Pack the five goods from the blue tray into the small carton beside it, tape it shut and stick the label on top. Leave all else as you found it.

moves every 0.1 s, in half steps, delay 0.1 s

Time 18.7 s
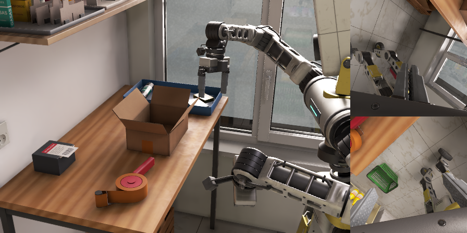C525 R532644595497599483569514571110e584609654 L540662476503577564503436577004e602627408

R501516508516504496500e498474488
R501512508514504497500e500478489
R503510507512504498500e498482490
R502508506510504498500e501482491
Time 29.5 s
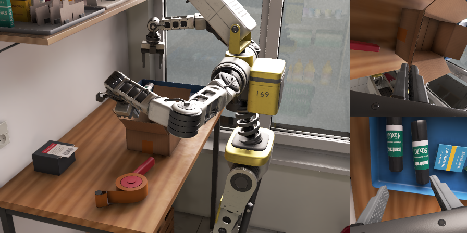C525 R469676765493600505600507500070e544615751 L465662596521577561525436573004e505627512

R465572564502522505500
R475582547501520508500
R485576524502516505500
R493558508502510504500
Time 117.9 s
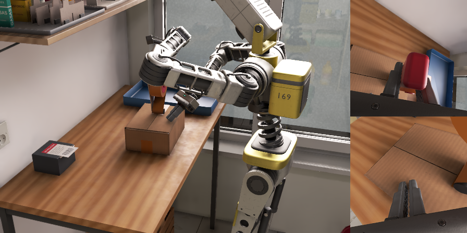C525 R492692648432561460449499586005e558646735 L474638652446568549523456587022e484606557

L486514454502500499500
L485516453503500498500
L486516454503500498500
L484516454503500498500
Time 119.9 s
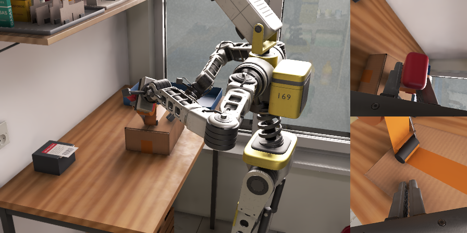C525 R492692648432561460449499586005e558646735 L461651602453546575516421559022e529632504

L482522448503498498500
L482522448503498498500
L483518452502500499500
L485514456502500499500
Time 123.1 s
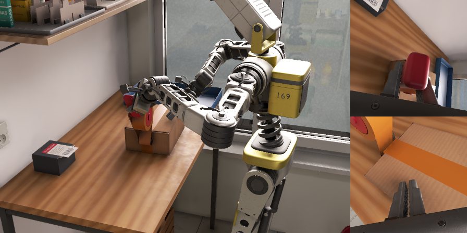C525 R492689649433564462451501587005e557643735 L458655596450559564519436574022e528631504

R488468545503530482500 L489518436515492482500e540512492
R485482549503532482500 L496526444516488472500
R485490549503532482500 L500530451518486468500
R486488546503532482500 L504530453517484466500
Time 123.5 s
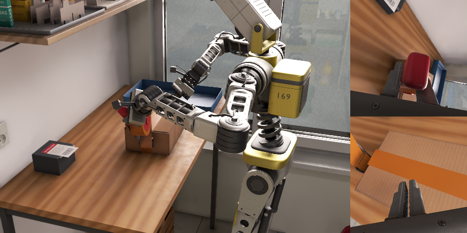C525 R489683659436573478471504596005e556635735 L456660583456560567504427568022e537633502

R487488548503532482500 L505530455514484466500
R489490547502532480500 L506530456514486466500
R489490547502532480500 L505530457517486466500
R489490547503532482500 L505530457517486466500
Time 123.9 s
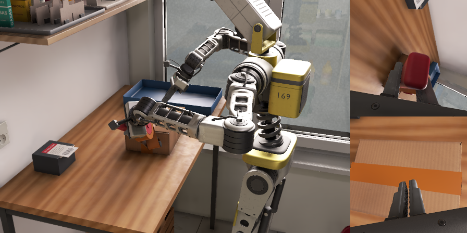C525 R486681668444582493495505600005e554630734 L457667573464563568478423560022e541634501

R489488547503532482500 L506532459514486466500
R489490544503532482500 L507532461512484467500
R491490536503526486500 L509532464512484467500
R495494526503518489500 L508532467513484464500
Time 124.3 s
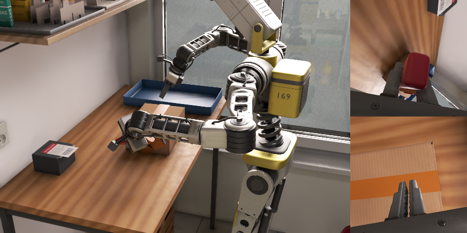C525 R484678678455589507519502598005e552626732 L458674564472565571453427549022e542633501

R499496514501510495500 L510532470513486464500
L509534473511486465500
R500500500 L509534473510484466500
L512536477509484464500
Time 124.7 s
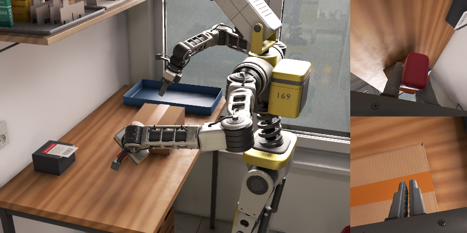C525 R483678681459591510525500597005e551625731 L460681558481566573431439538022e540632501

L511536479509486464500e488504503
Re499496498 L512538481509486464500
L514536484507484465500
L515536486506484464500
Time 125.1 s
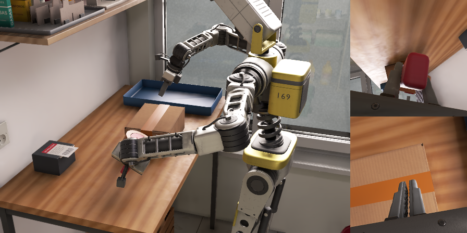C525 R483678681459591510525500597005e551624731 L462690553490567574413458526022e537632502

L515538486506486464500
L513538487507486465500
L513542487507486465500
L513548487507486465500
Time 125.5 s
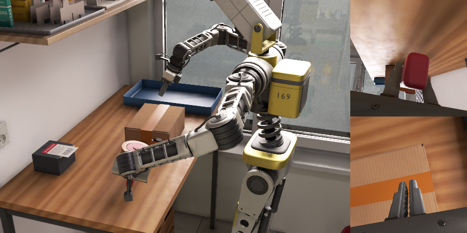C525 R483678681459591510525500597005e551624731 L466698550499566575403482515022e532632503

L510562489505488474500
L507572493503492482500
L505560497
L502542499501500497523
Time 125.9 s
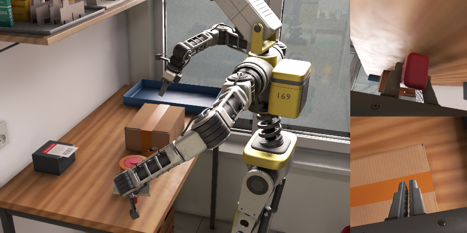C525 R483678681459591510525500597005e551624731 L467713548505565576400500507022e523632506

L500520500
hold
hold
hold
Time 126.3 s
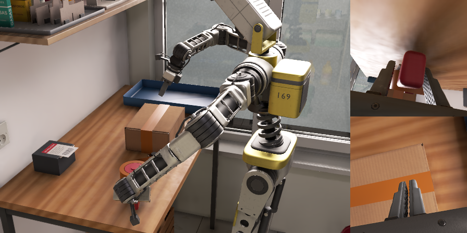C525 R483678681459591510525500597005e551624731 L467716548505565576400500507045e519633508

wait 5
L503500501
hold
hold
hold
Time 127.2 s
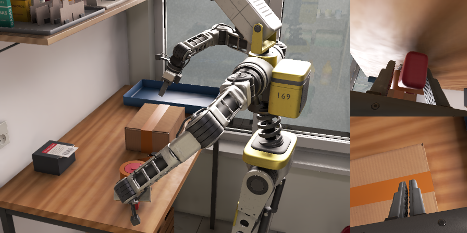C525 R483678681459591510525500597005e551624731 L468716548506564576400500507045e519633508

L499480487
L497456472
L496432458498504504500
L495422456495508508500
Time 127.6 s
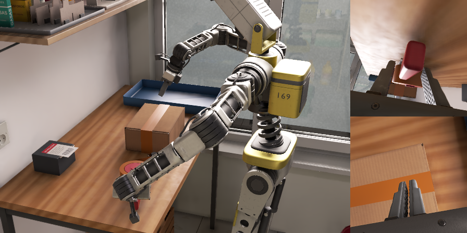C525 R483678681459591510525500597005e551624731 L467710544506565576400500507045e522632507

L490438476488520519500
L485460502480534533500
L479474522471544545500
L476478529466550551500
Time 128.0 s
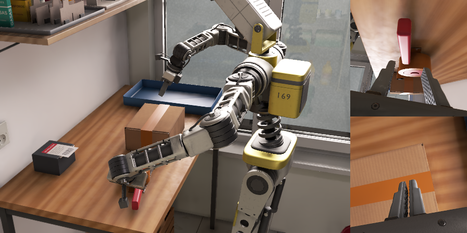C525 R483678681459591510525500597005e551624731 L465698541506574567405484526045e528631504

L472480531463554555500
L469480530462556556500
L469480530460556557500e504502500
L469480530457556557500e503504501
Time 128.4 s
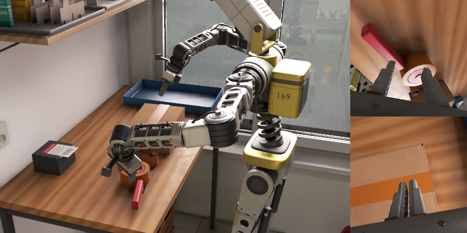C525 R483678681459591510525500597005e551624731 L459694547495590544436463567045e530630504

L468478531457554557500e499502503
L464478534458554554497e492498502
L464480534455556553500e486498504
L464482536454556551500e481498507
